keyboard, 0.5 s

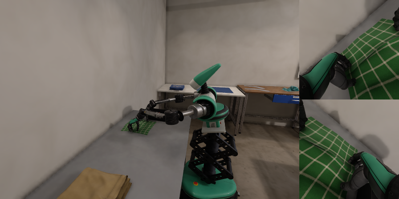R -78 666 1458, -1 100 -1, -95 -1 32, 72, tips 15 3 125, 21 89 126, 4 91 125, -12 85 122, -27 84 111. L -153 666 1253, 0 100 0, 95 0 -31, 42, tips 15 -18 124, 21 -72 125, 4 -77 125, -12 -70 121, -28 -71 109. Base. Camera 681, 0 29 96, 100 1 0

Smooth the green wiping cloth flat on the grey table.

R> d1 s1 x32 thumb 2 26 -2 index 0 -15 0 middle 0 -8 0 ring 0 -5 0 little 0 -4 0 L> d2 x1 index 0 -2 0 middle 0 1 0 ring 0 -2 0 little 0 -3 0
